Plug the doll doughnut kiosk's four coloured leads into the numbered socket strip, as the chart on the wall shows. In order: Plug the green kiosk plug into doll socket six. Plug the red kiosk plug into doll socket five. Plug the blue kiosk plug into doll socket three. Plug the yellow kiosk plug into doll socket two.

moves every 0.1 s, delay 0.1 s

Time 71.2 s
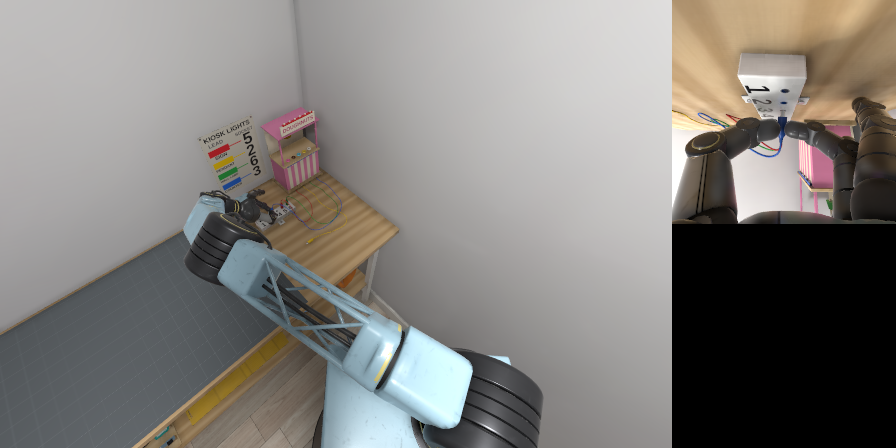C553 R435732436551570551431498572004t500483658i530595677m500511661r470594677e451618320

R500500500493500508500m500485491r500499500
R499500499493500508500t500508495m500488492
R499500499493499508500
R498500498494499507500t500509495i500501500m500485491r500501499
Rt500511493m500483489
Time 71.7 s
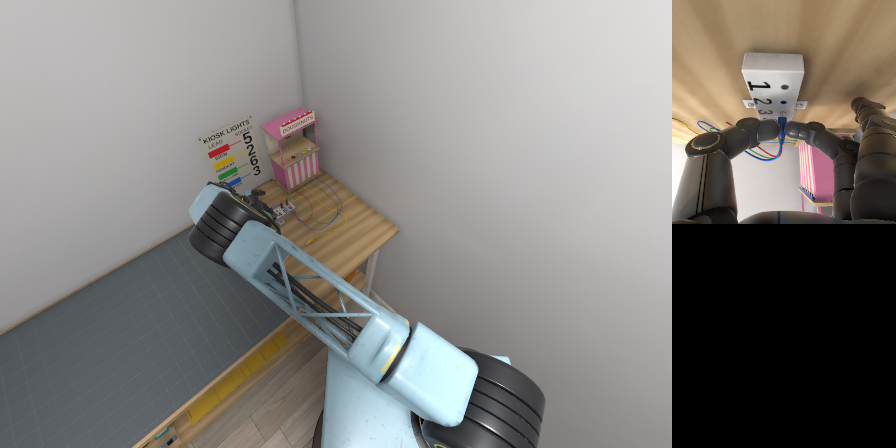C553 R434732435541580543431497572004t500483658i530593677m500511661r470593677e456609325

Rt500510494m500485490
Rt500508495i500498500m500487492r500499501
Rt500509494i500499500m500485491
Rt500511493m500482489r500500501
Rt500513492i500502499m500480487r500501500
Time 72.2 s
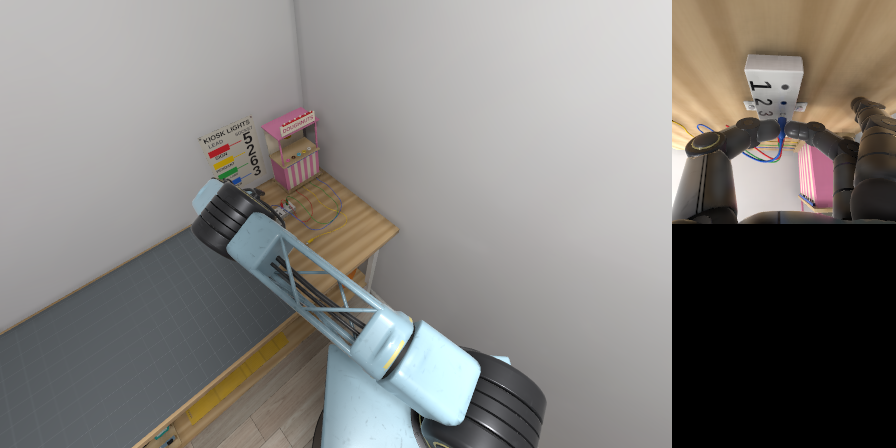C553 R434732435539583541431497572004t500483658i530593677m500511661r470594677e457607327

R499501499t500515491m500477485
R499502498t500516490m500476483
Rr500500499
R499504499
R499505499
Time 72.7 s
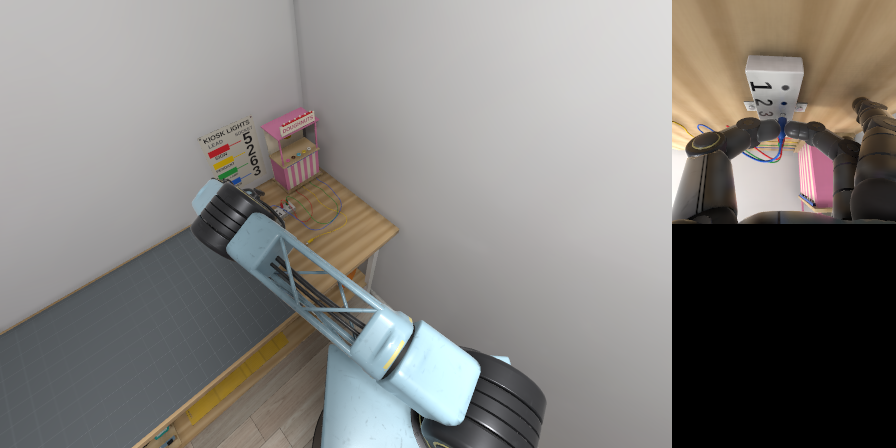C553 R434732435539583541431497572004t500483658i530595676m500511661r470594677e457607327

R499506499
R499506499
R499507500
R500508500
R500509500
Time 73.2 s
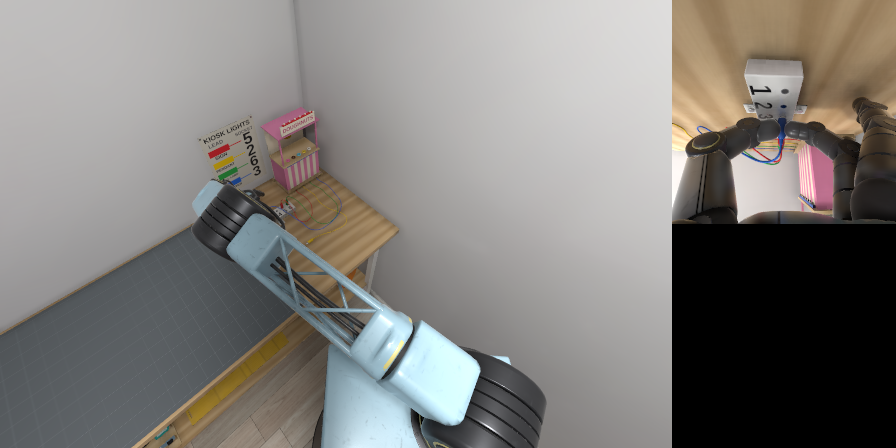C553 R433733435539583541431497572004t500483658i530595676m500511661r470594676e457608327

R501507500
hold
R501503499
R501502499
R501501500
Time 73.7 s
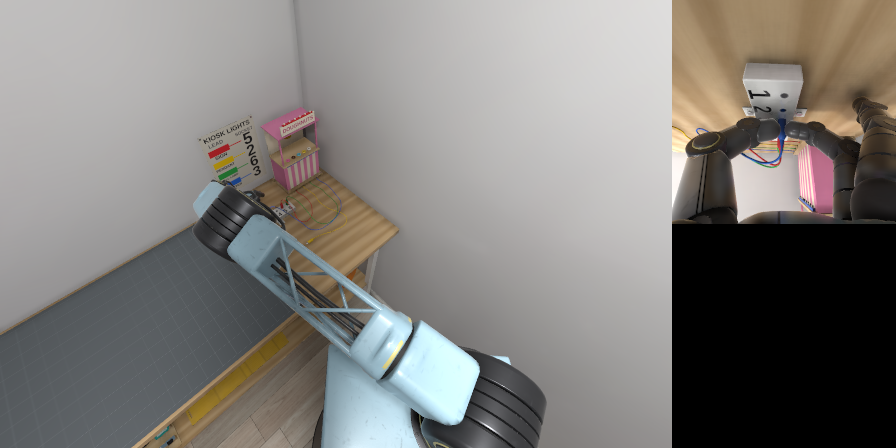C553 R433734435539583541431497572004t500484658i530595676m500511661r470594676e457609327

hold
hold
R501500499
R501499499
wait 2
R501499500500501500500t500508495m500487492
Rt500499500m500499500
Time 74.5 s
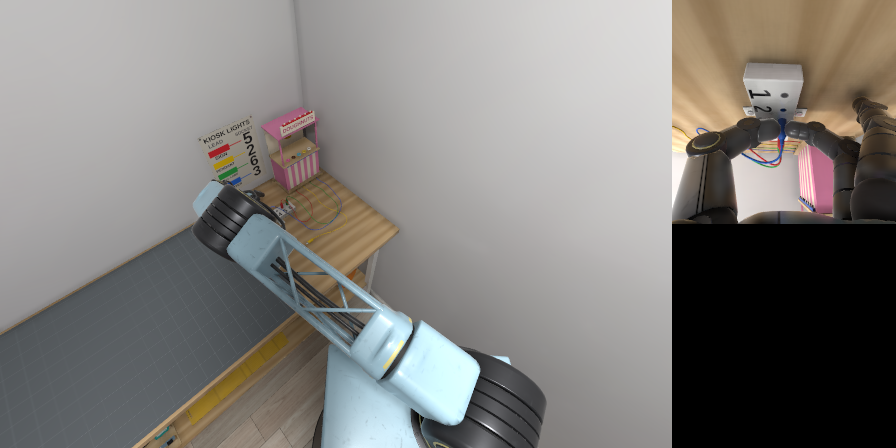C553 R434734434539583541431497572004t500484659i530595676m500511661r470594676e457608327

Rm500501500
Rt500499500
Rt500498500m500502500
R500500500i500502499m500502500r500502499
Rt500495500i500504498m500506500r500504498
Rt500493499i500515492m500509499r500516491
Ri500517491r500520489
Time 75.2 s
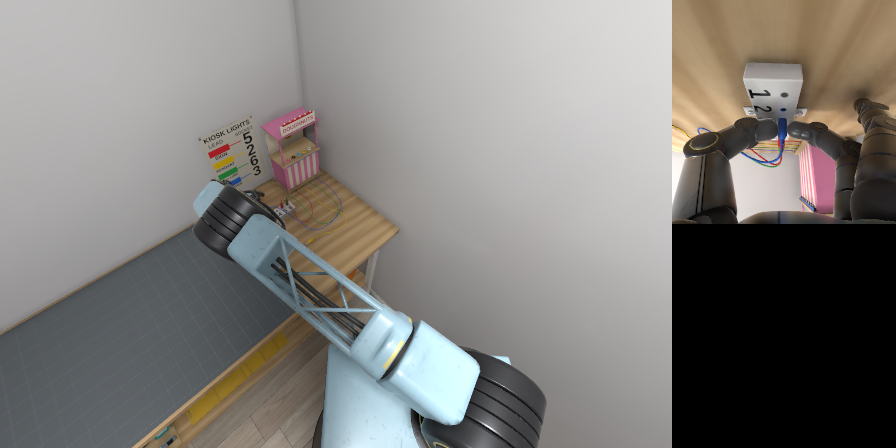C553 R434734434539583540431497572011t500480658i530597675m500515661r470597675e457608327

Rt500497500i500516490r500517490
Rt500499500i500515490r500512492
Ri500512491r500511492
R499496498i500509493r500509493
R497489495
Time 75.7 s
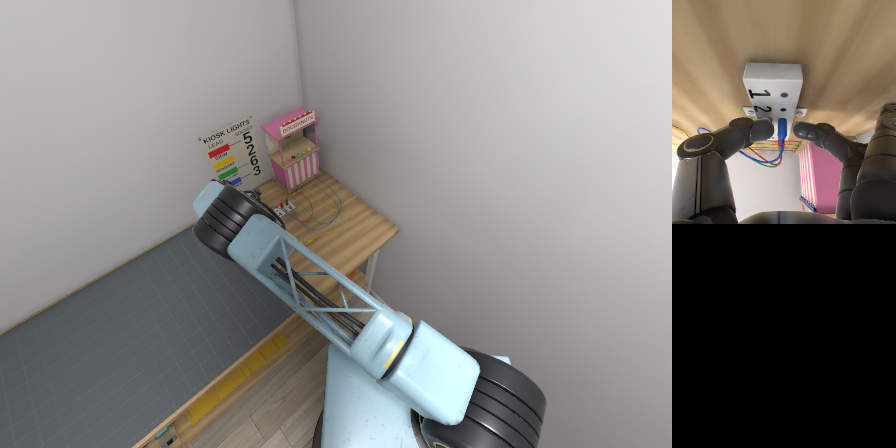C553 R434734434539583540431497572022t500476658i530622660m500521660r470621660e457608327

R496481490499500502500i500503497
R498473485496499505500r500501499
R507471481493499509500e512447497
R517472479490499513500i500503497e520440500
R526477477489500515500e530438506
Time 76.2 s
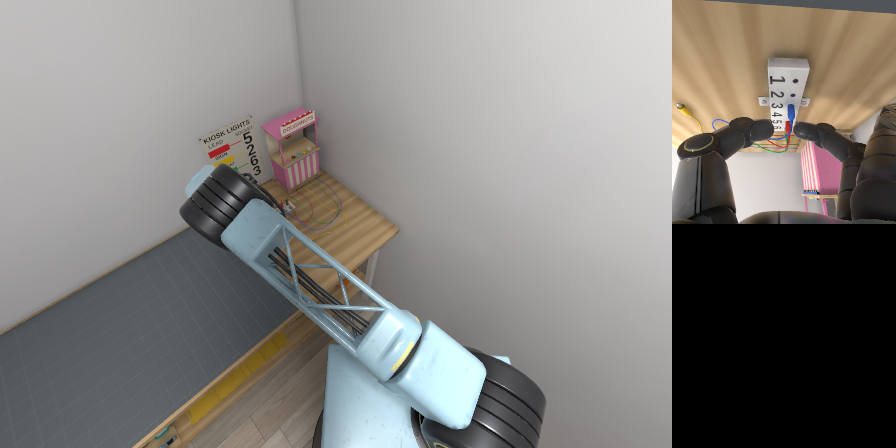C553 R434723427531588536430495572022t500476658i530622659m500521660r470624657e459594324

R532482477488500516500e544440517
R537488479487499517500e555446526
R540494480486499517500i500504496e559456530
R540499482487499516500e559467531
R538503484487499516500e558477532
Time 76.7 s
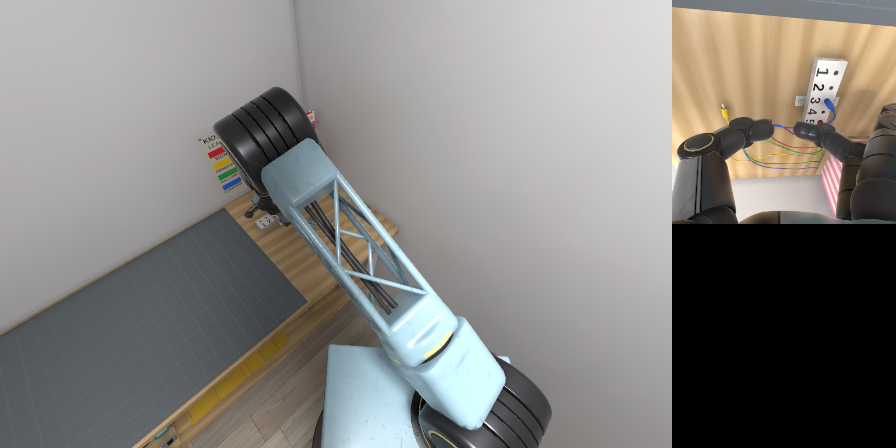C553 R450717416505599516431491572022t500476658i530622659m500521660r470624657e479565332

R537506486488499515500e558486533
R536510488488499515500e559494534
R535514488488499515500e559502535
R534520489487499516500e558512537
R533525490487499517500e555522538
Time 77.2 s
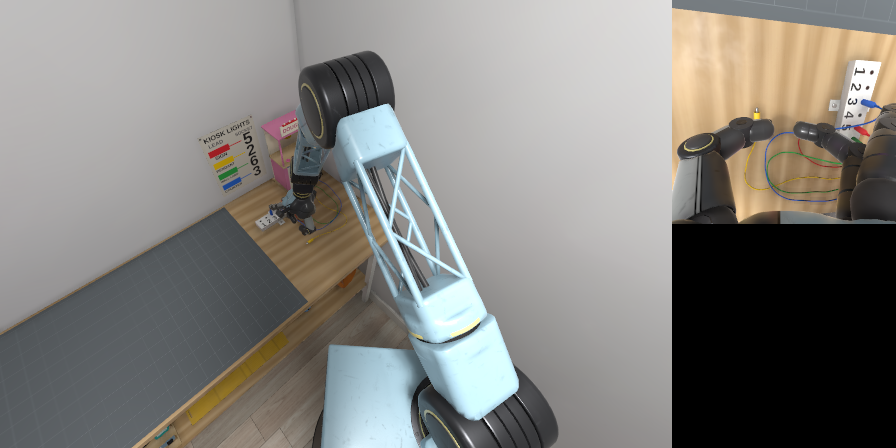C553 R468721408480598497431488572022t500476658i530622659m500521660r470624657e507558347

R526529493487499517500e555532539
R518528496487500517500e555539538
R510523499489500515500e547538531
R506518500492500512500e534533523
R502510500495500508500
